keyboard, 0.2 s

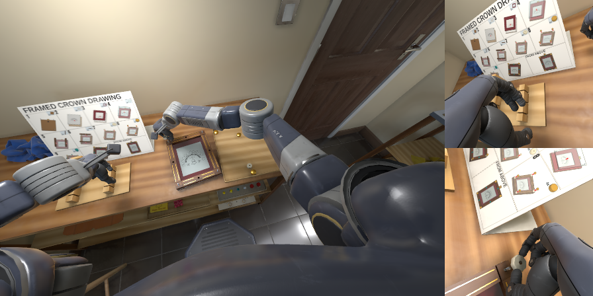R -279 599 443, 0 100 0, -87 0 49, 11, tips 17 28 106, 18 65 108, 6 44 66, -10 41 59, -21 40 54. L -377 467 191, 0 100 0, 68 0 -73, 35, tips 15 -22 124, 24 -71 125, 7 -72 125, -10 -40 66, -21 -39 60. Base. Head -13 57. Camera 1468, 0 84 54, 100 0 0

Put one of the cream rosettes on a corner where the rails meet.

R> d2 f14 x3 index 1 -1 0 ring 0 1 -1
